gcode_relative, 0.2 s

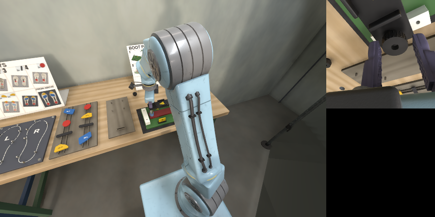R 505 54 985, 0 0 -100, -96 28 -1, 35. Camera 15 158 1448, 65 -23 -73, -34 -94 0

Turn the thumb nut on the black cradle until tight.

G91 G1 X0.3 Y6.7 Z-0.5 A0.1 B0.2 C24.8 S35.2
